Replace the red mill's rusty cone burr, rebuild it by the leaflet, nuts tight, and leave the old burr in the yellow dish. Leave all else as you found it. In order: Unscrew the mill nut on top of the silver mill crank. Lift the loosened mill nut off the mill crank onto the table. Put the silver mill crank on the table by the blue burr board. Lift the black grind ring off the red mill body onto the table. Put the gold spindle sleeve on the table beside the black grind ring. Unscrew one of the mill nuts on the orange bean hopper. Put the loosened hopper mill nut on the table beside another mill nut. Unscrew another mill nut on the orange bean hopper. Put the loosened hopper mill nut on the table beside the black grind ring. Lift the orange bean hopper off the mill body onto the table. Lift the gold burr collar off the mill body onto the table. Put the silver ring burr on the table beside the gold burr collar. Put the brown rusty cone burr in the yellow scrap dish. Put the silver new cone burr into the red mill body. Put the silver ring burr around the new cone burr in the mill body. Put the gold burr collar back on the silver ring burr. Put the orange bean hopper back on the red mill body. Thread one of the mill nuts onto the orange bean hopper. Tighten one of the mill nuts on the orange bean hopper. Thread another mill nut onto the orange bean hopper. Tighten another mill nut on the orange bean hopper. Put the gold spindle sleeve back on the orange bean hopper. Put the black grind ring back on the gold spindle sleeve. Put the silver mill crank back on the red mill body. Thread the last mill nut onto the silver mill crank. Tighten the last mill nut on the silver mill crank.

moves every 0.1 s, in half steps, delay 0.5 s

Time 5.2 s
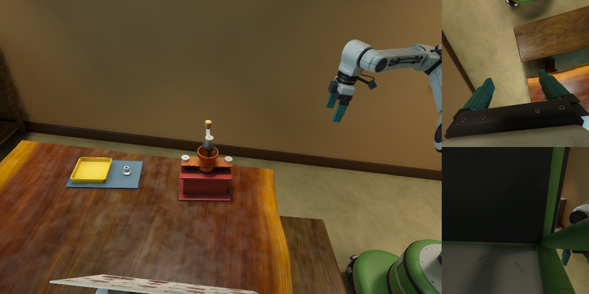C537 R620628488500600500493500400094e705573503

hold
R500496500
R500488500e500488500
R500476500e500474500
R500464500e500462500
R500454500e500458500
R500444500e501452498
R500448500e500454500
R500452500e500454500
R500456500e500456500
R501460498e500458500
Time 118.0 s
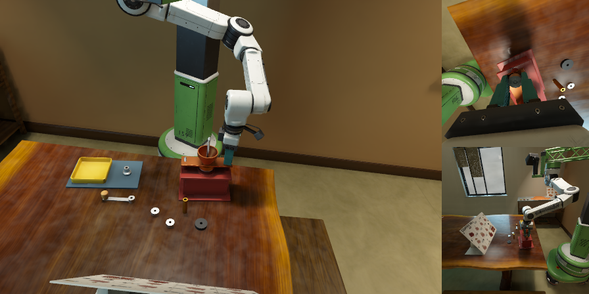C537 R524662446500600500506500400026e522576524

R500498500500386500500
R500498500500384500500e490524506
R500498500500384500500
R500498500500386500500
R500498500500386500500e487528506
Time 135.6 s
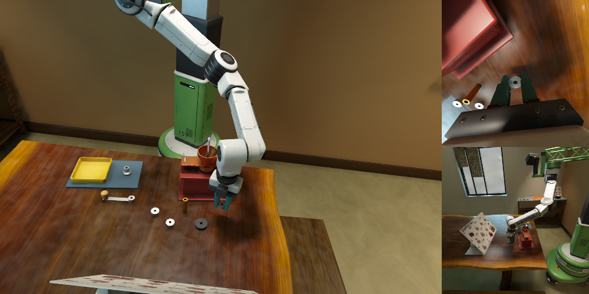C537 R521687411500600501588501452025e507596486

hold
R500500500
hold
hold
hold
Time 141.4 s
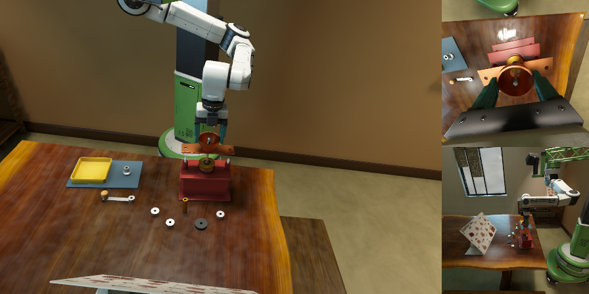C537 R505637445500600500600500508071e521577526

R576496456500542500500e505482466
R586516450500550500500e502494460
R589524449498554499500e501496454
R587534448498556499500e499500449
R585544452498556499500e497504445
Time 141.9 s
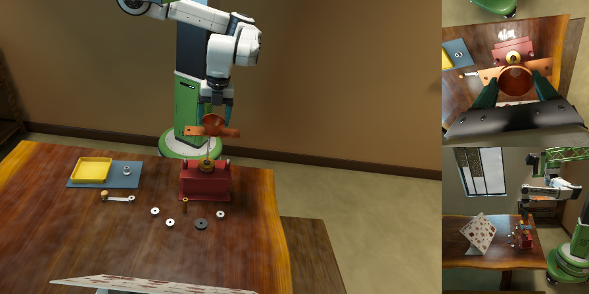C537 R509620442500600500600500501071e524567522

R575560458499556497500
R564574465499556497500
R545590473498558499500
R533598482500558500500
R517604491501556498500e482544471
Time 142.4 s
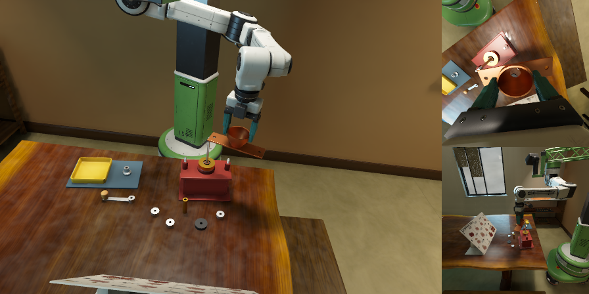C537 R531626428499600500589501455071e524567509

R506606497499556497500e482546476
R500608500498556499500e480548479
R499608502500554500500e475550474
R499606502500546500500e471550470
R499600502500534500500e468548468
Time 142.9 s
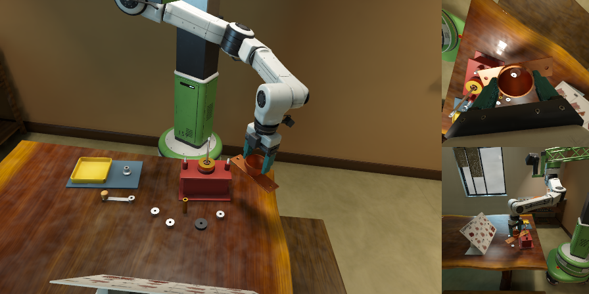C537 R544648421499600500555501417071e520576498

R499580502499520497500e475538472
R499558502
R499534502
R499524502500500500516
hold
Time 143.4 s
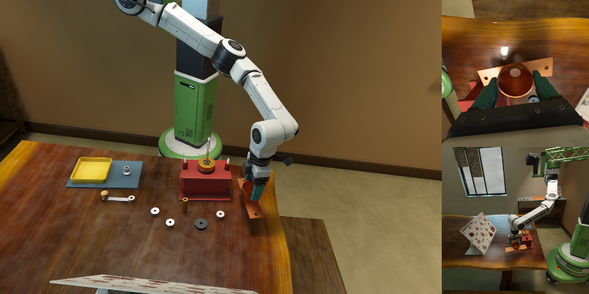C537 R544676420499600500513500401071e512589490

hold
hold
hold
hold
hold
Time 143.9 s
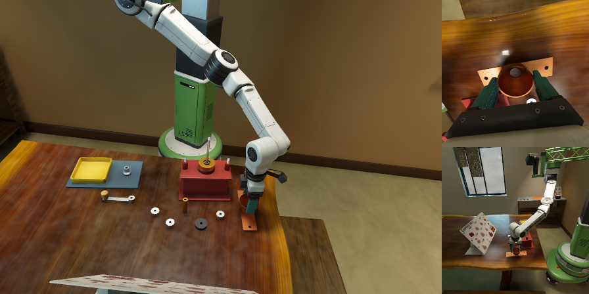C537 R544688421500600500507500400071e509594486

hold
R498476499
R497450501501498503497
R494422506499486506500
R487406511498474512500
R475400523495458520496e532464569
R463406537492444526496
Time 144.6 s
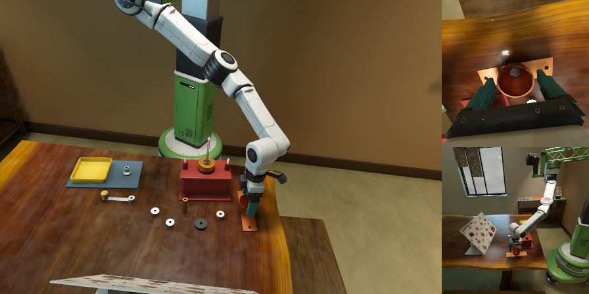C537 R544687421500600500507500400087e510593487

R451420550490438529500
R442432557486438529497
R436448565482438527500
R436460565482442524500
R456476541488462516500e462550582
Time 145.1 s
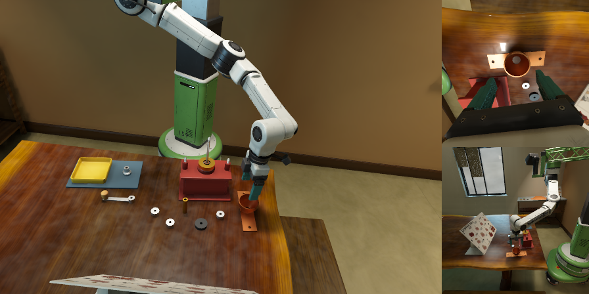C537 R541666424491599496530499405080e518585503

Re467552522
Re467558488
Re465558480
Re464556479
R500500500e465552477
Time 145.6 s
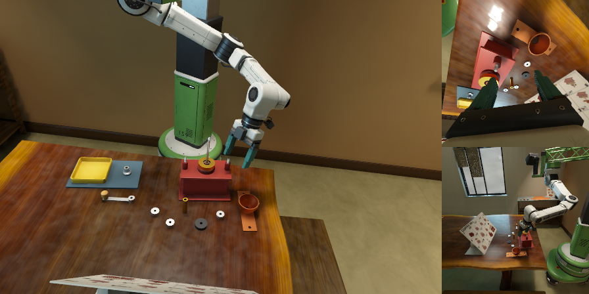C537 R526651439477594473574499433077e513594534

Re464550475
Re463546472
Re464542470
Re465538469
Re468536468
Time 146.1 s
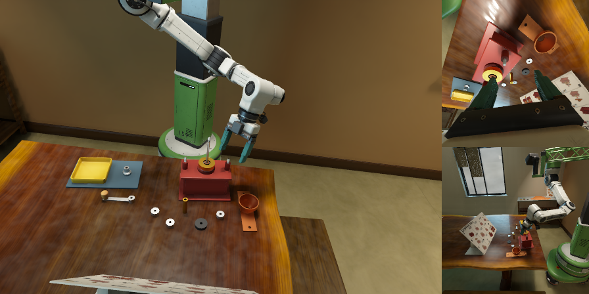C537 R525651440476593472576500435077e504609530

Re468532468
Re469528466
Re469524466
R488494514496488502497e454534483
R463480541486464508500
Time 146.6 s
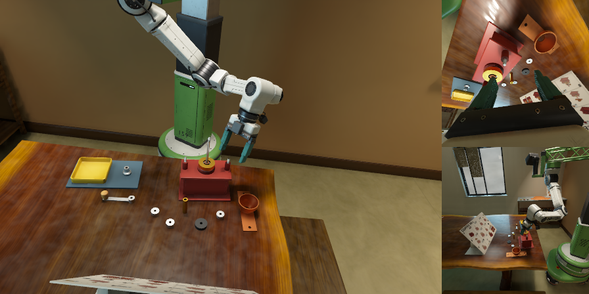C537 R525651440476593472576500435077e495620522

R444470562477446512500
R437466570474440513500
R436468567475440511500
R438474564474442508500
R444488546476448505500
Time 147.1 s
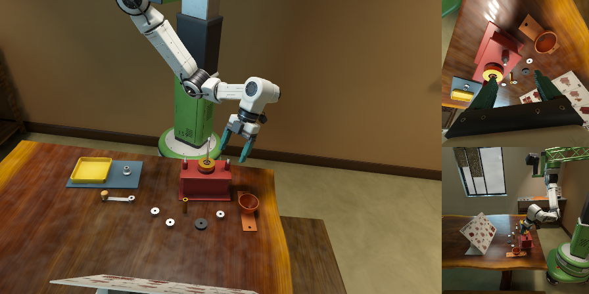C537 R523650442477592469580500440077e482629518

R456510521480458502500
R472532493483466502500e382504460
R488548468487472499500e404496475
R498550460489478499500e433494485
R504538465494488499500
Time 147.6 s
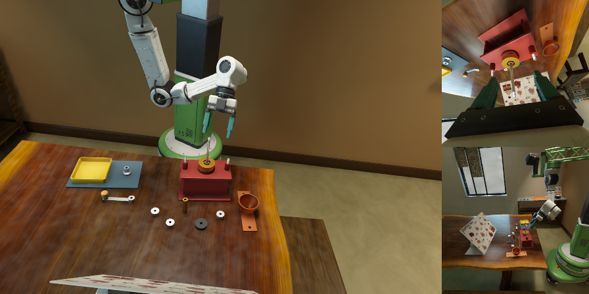C537 R508642459494579440599499489074e443643517

R506522478
R503508490
hold
hold
hold
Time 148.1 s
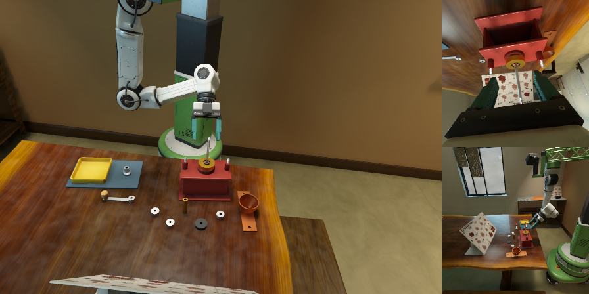C537 R503652455511571430599500516074e421643510

hold
R504516481
R507536463
R508546454
R507544456500498500477
R504532468
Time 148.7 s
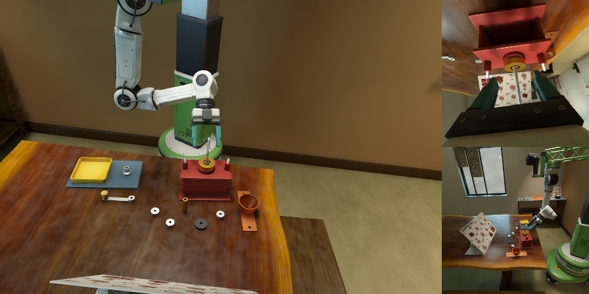C537 R503654453512571430599500517074e421643510

R504518481
R502508492
hold
hold
hold
